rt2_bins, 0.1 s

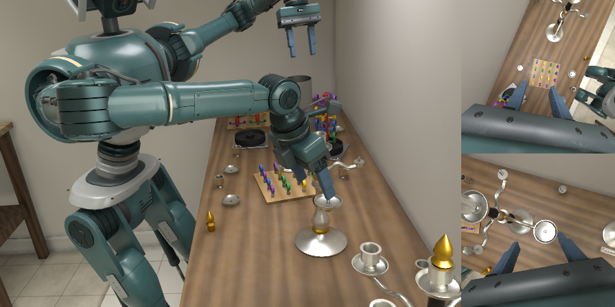R 545 -148 1028, 22 27 -94, 77 -63 0, 76. L 421 298 1186, 17 -29 -94, -86 -51 0, 44. Base. Camera 708 -873 1439, -38 83 -41, 92 38 -10

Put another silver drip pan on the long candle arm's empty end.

0 112 134 129 128 128 128 78 128 128 128 128 128 128 152 128 128 128
